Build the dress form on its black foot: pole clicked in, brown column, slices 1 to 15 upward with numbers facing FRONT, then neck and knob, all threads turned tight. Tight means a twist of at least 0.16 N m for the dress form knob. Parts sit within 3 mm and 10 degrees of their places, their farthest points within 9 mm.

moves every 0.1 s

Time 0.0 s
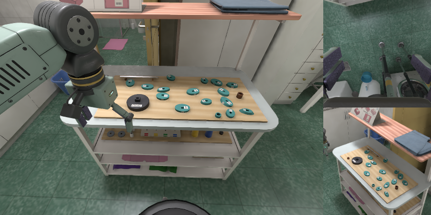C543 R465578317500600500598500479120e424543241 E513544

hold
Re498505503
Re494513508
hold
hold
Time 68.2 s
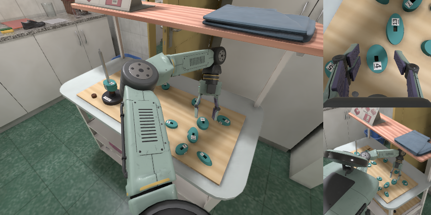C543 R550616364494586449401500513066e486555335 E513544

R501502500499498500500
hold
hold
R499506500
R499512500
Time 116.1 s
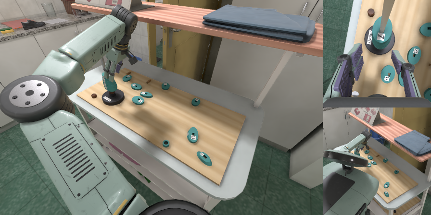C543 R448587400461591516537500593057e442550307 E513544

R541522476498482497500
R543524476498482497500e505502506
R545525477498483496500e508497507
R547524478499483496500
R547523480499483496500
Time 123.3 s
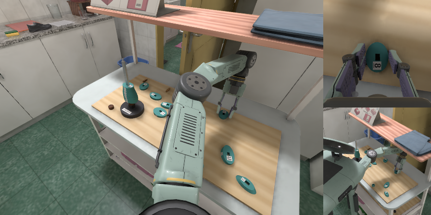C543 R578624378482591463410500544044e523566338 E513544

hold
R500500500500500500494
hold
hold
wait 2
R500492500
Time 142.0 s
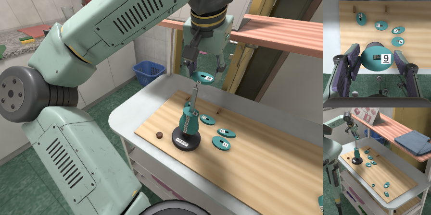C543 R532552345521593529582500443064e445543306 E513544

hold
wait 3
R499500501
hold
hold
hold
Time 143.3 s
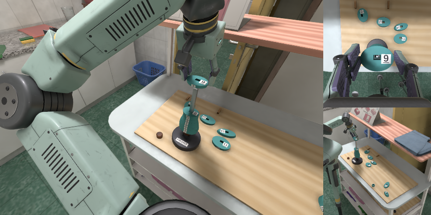C543 R528555343520594529582501442064e442545305 E513544

R500511500
R500511500
R500511500
R500515500
R500521500
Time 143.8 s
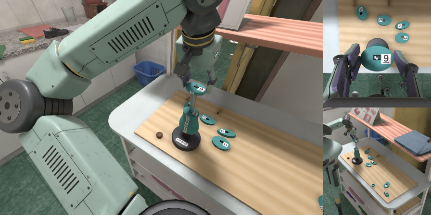C543 R528561343519594529582501442064e441549305 E513544

R500532500
R500540500
R500540500
R500533500
R500523500
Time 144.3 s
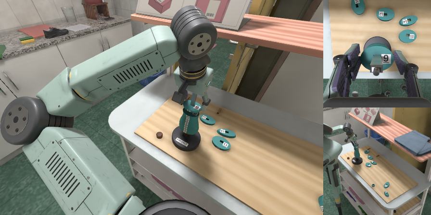C543 R528580343519594529582501442064e436560305 E513544

R500513500
R500505500
hold
hold
R500501500500500500516
hold
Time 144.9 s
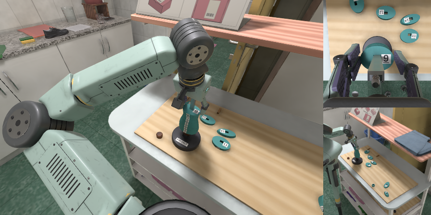C543 R528583343519594529582501442065e436562304 E513544

hold
hold
hold
R500500500
R498497497
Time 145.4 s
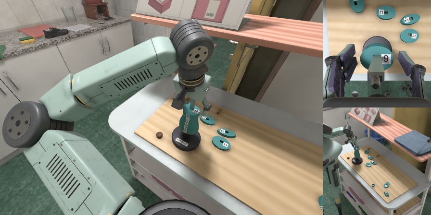C543 R528583343519594529582501442080e436562304 E513544

R495492493
R485486492498500501500
R472482494494501502500e489485478
R462487503491500502490e485485472
R456499515491497501500e487499478
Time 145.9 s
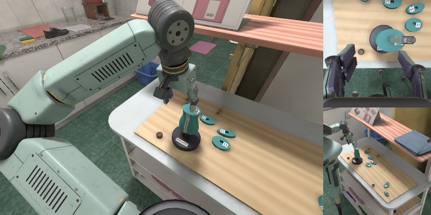C543 R514577342517596520582497443078e431558296 E513544

R458514526491495500500
R464525532492494499500
R476533536494493500500
R490538537496492501500
R505539537497493502500
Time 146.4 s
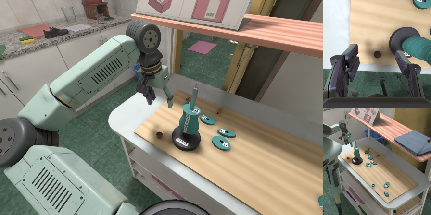C543 R500590358517598510588490453070e429567296 E513544

R517538536497494503500
R527535534498494504500
R534531533498495504500
R539525531498496504500
R543523532498496505500
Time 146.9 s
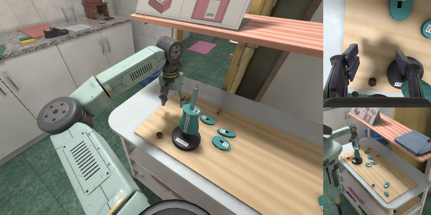C543 R517609378509599504592493463070e443569314 E513544

R545520531498497506500
R545516529498498505500
R542514525498499505500
R535512521499501504500
R524509514500502502500
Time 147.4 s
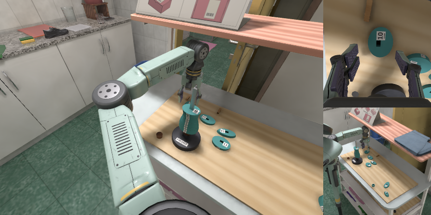C543 R536617391501600499593499464070e468568332 E513544

R513506507501503501500
R505503502
hold
hold
hold
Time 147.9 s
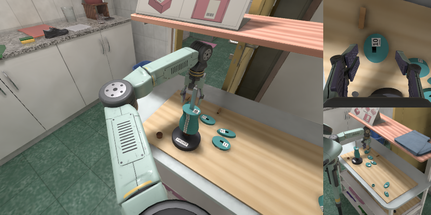C543 R538618392500600500593500462070e471569333 E513544

R499506500
R498512500
R499516500
R500515500501500500493
R500511500
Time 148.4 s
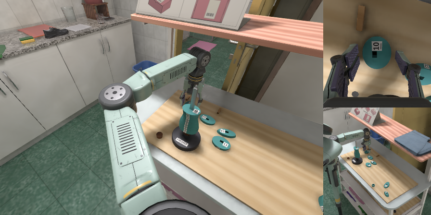C543 R538625393500600501593500462067e470572333 E513544

R500507500500500500500
R500504500
hold
hold
R500500500500500500488
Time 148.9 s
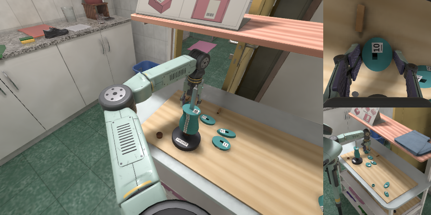C543 R538626393500600500593500462063e470573333 E513544

hold
hold
hold
hold
hold
R501500500500500500494
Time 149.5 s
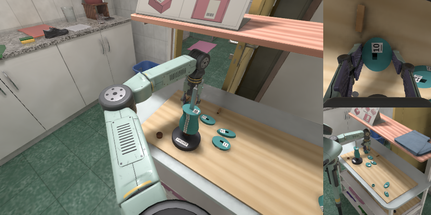C543 R538626393500600500593500462055e470573333 E513544

hold
hold
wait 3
R500493500
R499486500500499500500
R498486499501496499500
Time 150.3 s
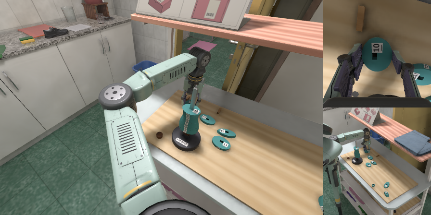C543 R538623393500600500593500463055e470571333 E513544

R496490499503492498500
R491490498504487498500
R485488498504484498500
R482489497503482497500
R481491496502482497500
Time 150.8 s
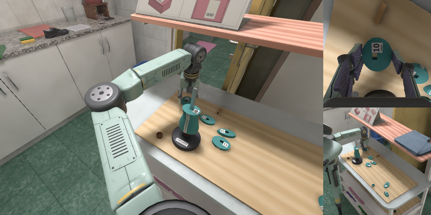C543 R532617391503600507599498486055e462568329 E513544

R480491496502481498500
R481490496502481498500
R481491495502482498500
R481492495501482498500
R482492495501481498500
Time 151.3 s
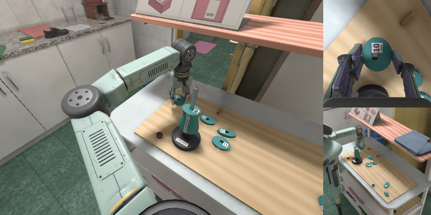C543 R522613389504599512597494522055e452566322 E513544

R483492495501481498500
R483492495501481499500
R484492494500481499500
R485493494500481498500
R485493494501481498500
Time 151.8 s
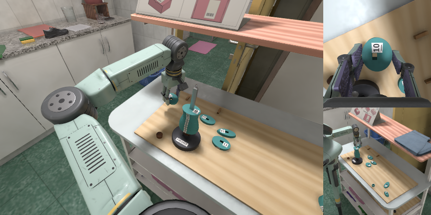C543 R514609386502599515585491552055e446563316 E513544

R487493494501482499500
R488492494500481499500e494496493
R489493494500481499500e494499494
R489493494500481499500e494496493
R491493494500481498500
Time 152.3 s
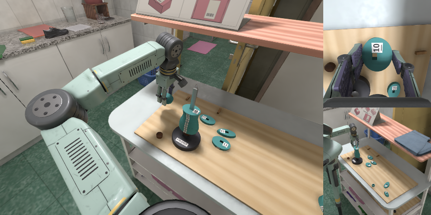C543 R506605382499599516558487580055e442561312 E513544

R492493494500482498500
R492493495500481499500
R493493494500481499500
R494492494500481498500
R494492494501481498500
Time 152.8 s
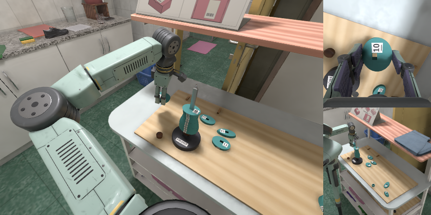C543 R503601379496599516529486595055e440557308 E513544

R496493494500481499500
R497493494500481499500
R498492495500482498500
R498492494501481498500
R499492494501481498500
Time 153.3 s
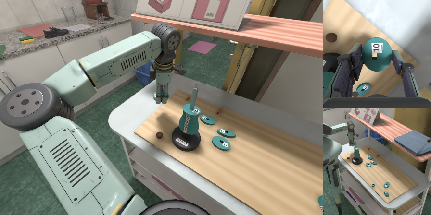C543 R501596376494599515490484598055e440553306 E513544

R500492494500482498500
R501491494500481498500
R501491495500481498500
R503491495501481498500
R504491495501481498500
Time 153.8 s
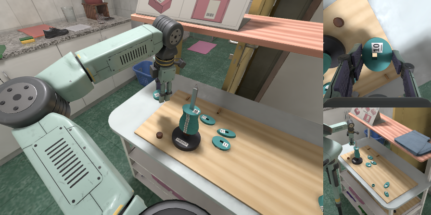C543 R501592373492599513459485590055e440548304 E513544

R504491494500481498500
R505491495500482498500
R506490495501481499500
R506490495501481499500
R507490495501482498500
